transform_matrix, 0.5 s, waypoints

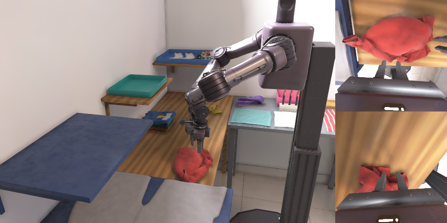R 444 -27 832, 0 0 -100, -86 -50 0, 28. L 382 160 911, 0 -7 -100, 0 -100 7, 28. Base. Camera 161 1365 1624, 28 -88 -39, -96 -29 -3
right matrix: 0.505 -0.863 -0.001 0.444 -0.863 -0.505 -0.003 -0.027 0.002 0.002 -1.000 0.832; gripper: 0.028
left matrix: 1.000 -0.003 -0.003 0.382 -0.003 -0.998 -0.065 0.160 -0.003 0.065 -0.998 0.911; gripper: 0.028
base: 0.000 0.000 0.000

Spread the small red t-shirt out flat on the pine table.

right matrix: 0.428 -0.904 0.003 0.455 -0.904 -0.428 0.002 -0.021 -0.001 -0.004 -1.000 0.815; gripper: 0.025
